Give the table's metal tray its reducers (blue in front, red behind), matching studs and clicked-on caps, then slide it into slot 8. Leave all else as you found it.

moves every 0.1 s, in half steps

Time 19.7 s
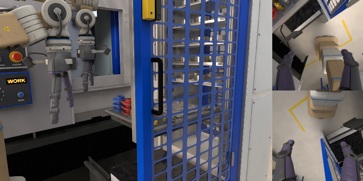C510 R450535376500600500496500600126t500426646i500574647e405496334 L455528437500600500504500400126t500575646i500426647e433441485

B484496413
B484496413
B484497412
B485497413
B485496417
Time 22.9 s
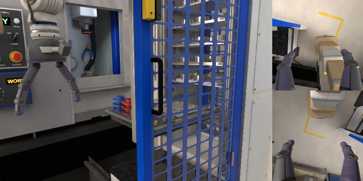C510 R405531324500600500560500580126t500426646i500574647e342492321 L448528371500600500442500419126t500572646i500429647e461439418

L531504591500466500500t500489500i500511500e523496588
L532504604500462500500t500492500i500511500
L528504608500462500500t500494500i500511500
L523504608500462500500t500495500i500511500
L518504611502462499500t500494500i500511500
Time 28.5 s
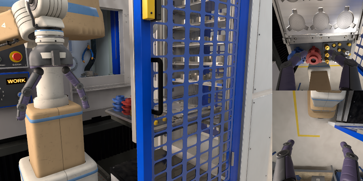C510 R451531367500600500581500559126t500426646i500574647e389493382 L509538514500600500559500419058t500538646i500463647e513419544

hold
hold
R499498501 L488486505
L477476507
L467480511
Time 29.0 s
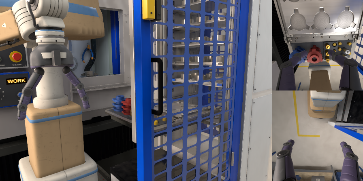C510 R452531367500600500580500559126t500426646i500574647e389492382 L507537515500600500559500419058t500538646i500463647e511418545

L464492511
L465500512
L468502512
L471502512e516496491
L468502512e584502447
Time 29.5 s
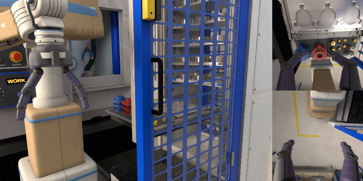C510 R451531367500600500580500559126t500426646i500574647e389492382 L500536518500600500559500419058t500538646i500463647e508417546

L459506515e629528413
L449510515e610572416
L448512517e563594442
L446514518
L436526524
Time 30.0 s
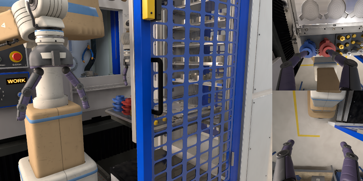C510 R451531367500600500580500559126t500426646i500574647e389492382 L488539522499600500559500419058t500538646i500463647e529433529

L425540527e478638484
L432546523e462612499
L457544514e466564506
L480530504
hold
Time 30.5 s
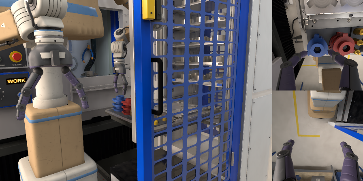C510 R451531367500600500580500559126t500426646i500574647e389492382 L476550527500600500559500419058t500538646i500463647e523456528

hold
hold
L497512500
L496524498e496506501
L496530498e493506504
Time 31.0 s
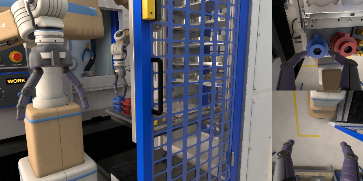C510 R451531367500600500580500559126t500426646i500574647e389492382 L476552527500600500559500419058t500538646i500463647e523457528

L497524500e496502504
L497512500
hold
hold
Lt500495500i500505500
hold
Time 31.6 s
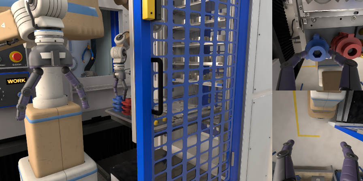C510 R451531367500600500580500559126t500426646i500574647e389492382 L476556527500600500559500419056t500537647i500464647e522458528

Lt500494500i500505500
Lt500494500i500505500
Lt500498500i500502500
Lt500490497i500515496
Lt500477492i500534488
Lt500467486i500546477
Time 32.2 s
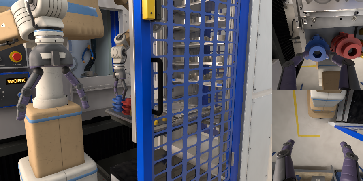C510 R451531367500600500580500559126t500426646i500574647e389492382 L476556527500600500559500419042t500529646i500471646e522458528

L497488500t500470488i500543480
L497472500t500471489i500541482
L500458503t500474490i500538484e505464517
L505454506t500475491i500536485e509454519
L522460516t500476492i500535487e516444512
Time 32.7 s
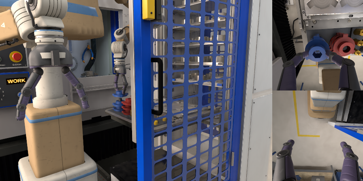C510 R451531367500600500580500559126t500426646i500574647e389492382 L477549527500600500559500419041t500528646i500471646e523452531

L544470525t500477492i500534487
L566486538
L582504548499502501500
L592518555t500478493i500533488
L593528554500502500500
